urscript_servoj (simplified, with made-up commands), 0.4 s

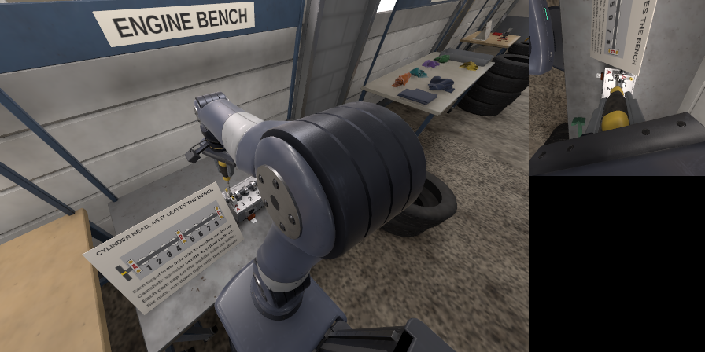R joints 10 1 99 -1 72 -124, 388 -60 361, 13 -3 -99, 90 41 10, 29. Torso joints 574. Base. Head -40 48. Camera 0 102 778, 51 -43 -74, -65 -76 0
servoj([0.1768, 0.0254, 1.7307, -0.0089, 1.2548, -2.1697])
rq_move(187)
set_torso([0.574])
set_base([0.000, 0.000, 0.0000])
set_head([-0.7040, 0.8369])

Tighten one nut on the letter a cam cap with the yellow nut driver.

servoj([0.1792, 0.0270, 1.7787, -0.0317, 1.1837, -2.6837])
rq_move(255)
set_head([-0.7013, 0.8373])
